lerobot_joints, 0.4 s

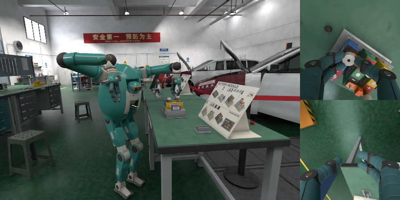R joints 72 113 -53 122 94 -77 -87, 395 -449 205, 28 -16 -95, -46 84 -28, 31, tips 0 -25 146, 12 24 147, -12 24 147. L joints 95 62 -71 104 -82 91 44, 461 173 149, -1 -1 -100, 95 -32 0, 17, tips 0 17 145, 12 -18 146, -12 -17 146. Torso joints 470. Base. Camera 1101 -1073 378, -58 79 -19, 81 59 -3
{"right_j1.pos": 71.7, "right_j2.pos": 112.5, "right_j3.pos": -53.4, "right_j4.pos": 121.9, "right_j5.pos": 93.8, "right_j6.pos": -77.1, "right_j7.pos": -86.6, "right_grip.pos": 25, "right_thumb_x.pos": 0.0, "right_thumb_y.pos": -24.9, "right_thumb_z.pos": 145.6, "right_index_x.pos": 11.5, "right_index_y.pos": 23.8, "right_index_z.pos": 146.6, "right_middle_x.pos": -11.5, "right_middle_y.pos": 23.5, "right_middle_z.pos": 146.6, "left_j1.pos": 95.3, "left_j2.pos": 62.1, "left_j3.pos": -70.8, "left_j4.pos": 103.7, "left_j5.pos": -81.8, "left_j6.pos": 90.6, "left_j7.pos": 43.9, "left_grip.pos": 14, "left_thumb_x.pos": 0.0, "left_thumb_y.pos": 17.1, "left_thumb_z.pos": 144.6, "left_index_x.pos": 11.5, "left_index_y.pos": -17.9, "left_index_z.pos": 146.3, "left_middle_x.pos": -11.5, "left_middle_y.pos": -16.6, "left_middle_z.pos": 146.3, "t1.pos": 470.3, "forward.pos": 0.0, "left.pos": 0.0, "turn_left.pos": 0.0}

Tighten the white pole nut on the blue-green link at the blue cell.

{"right_j1.pos": 71.7, "right_j2.pos": 112.5, "right_j3.pos": -53.4, "right_j4.pos": 121.8, "right_j5.pos": 93.8, "right_j6.pos": -77.1, "right_j7.pos": -86.7, "right_grip.pos": 25, "right_thumb_x.pos": 0.0, "right_thumb_y.pos": -24.6, "right_thumb_z.pos": 146.0, "right_index_x.pos": 11.5, "right_index_y.pos": 23.9, "right_index_z.pos": 146.5, "right_middle_x.pos": -11.5, "right_middle_y.pos": 24.4, "right_middle_z.pos": 146.6, "left_j1.pos": 93.7, "left_j2.pos": 61.4, "left_j3.pos": -68.2, "left_j4.pos": 104.2, "left_j5.pos": -83.2, "left_j6.pos": 92.2, "left_j7.pos": -9.8, "left_grip.pos": 2, "left_thumb_x.pos": 0.0, "left_thumb_y.pos": 10.2, "left_thumb_z.pos": 142.7, "left_index_x.pos": 11.5, "left_index_y.pos": -8.9, "left_index_z.pos": 143.3, "left_middle_x.pos": -11.5, "left_middle_y.pos": -9.5, "left_middle_z.pos": 143.2, "t1.pos": 470.0, "forward.pos": 0.2, "left.pos": 0.1, "turn_left.pos": 0.0}
